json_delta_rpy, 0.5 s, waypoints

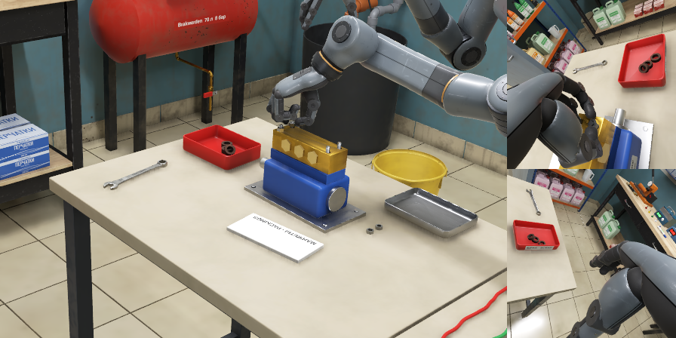R 480 -174 263, 0 0 -100, 100 0 0, 96, tips 17 -13 122, 29 106 123, 6 107 125, -18 107 121. L 567 167 144, -1 -1 -100, -100 4 1, 3, tips 17 -32 108, 25 -60 109, 6 -43 75, -13 -40 66. Base. Camera 634 1745 787, 0 -90 -43, -100 -3 5

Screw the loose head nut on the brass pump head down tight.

{"right": {"position": {"x": 0.3, "y": -0.4, "z": -0.3}}, "left": {"position": {"x": -0.2, "y": -1.1, "z": -0.9}, "rotation": {"roll": -0.1, "pitch": -0.3, "yaw": 5.6}, "grip": 0.01, "thumb": {"thumb_x": 0.8, "thumb_y": -1.7, "thumb_z": -1.9}, "index": {"index_x": -0.2, "index_y": 5.8, "index_z": -2.3}, "middle": {"middle_x": 0.0, "middle_y": 0.0, "middle_z": -2.0}, "ring": {"ring_x": 0.0, "ring_y": 0.0, "ring_z": -1.6}}}
